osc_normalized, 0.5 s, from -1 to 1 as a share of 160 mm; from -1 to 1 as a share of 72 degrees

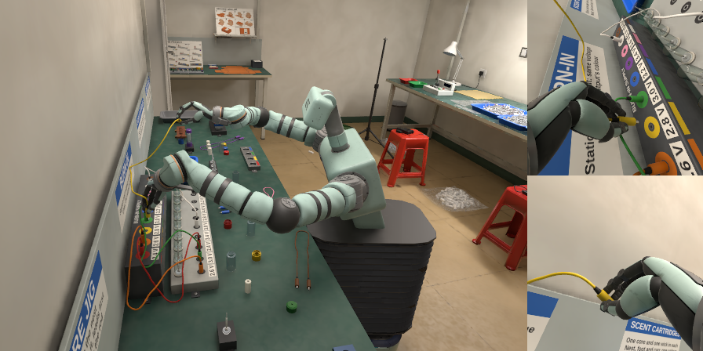R 718 2 347, 82 28 -49, 56 -27 78, 7, tips 11 26 105, 20 46 105, 4 45 105. L 742 345 187, 36 20 -91, -58 81 -5, 5, tips 12 -31 104, 19 -49 105, 5 -49 105. Base. Camera 423 1214 747, -1 -89 -45, -100 -2 5

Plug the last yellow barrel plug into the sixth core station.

[0.180, 0.131, -0.002, 0.099, -0.080, -0.055, 0.99, 0.000, 0.000, 0.000, 0.000, 0.000, 0.000, 0.000, 0.000, 0.000, 0.058, 0.056, -0.155, -0.005, 0.001, 0.000, 1.00, -0.007, 0.015, 0.010, 0.008, -0.019, 0.009, 0.000, 0.000, 0.000, 0.000, 0.000, 0.000]
